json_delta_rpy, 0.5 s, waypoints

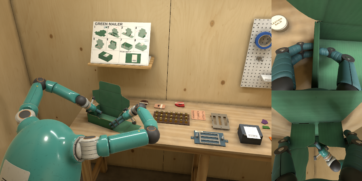R 563 -80 869, -1 79 -62, -100 -2 -1, 126, tips 0 -81 143, 12 78 144, -12 82 142. L 598 125 839, 63 -4 -78, 0 -100 4, 9, tips 0 12 127, 12 -15 129, -12 -15 129. Base. Camera -609 -904 1863, 76 44 -47, 49 -87 -2

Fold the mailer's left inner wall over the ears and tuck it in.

{"right": {"position": {"x": 1.2, "y": 0.4, "z": -0.7}, "rotation": {"roll": 0.0, "pitch": 0.1, "yaw": 0.0}, "thumb": {"thumb_x": 0.0, "thumb_y": 1.6, "thumb_z": 0.8}, "index": {"index_x": 0.0, "index_y": 0.1, "index_z": -0.1}, "middle": {"middle_x": 0.0, "middle_y": -1.0, "middle_z": 0.1}}, "left": {"position": {"x": 0.1, "y": -0.1, "z": -19.0}, "rotation": {"roll": -0.2, "pitch": -1.2, "yaw": -0.4}, "grip": 0.00, "thumb": {"thumb_x": 0.0, "thumb_y": -1.4, "thumb_z": 0.0}, "index": {"index_x": 0.0, "index_y": 3.7, "index_z": -0.7}, "middle": {"middle_x": 0.0, "middle_y": 3.9, "middle_z": -1.4}}}
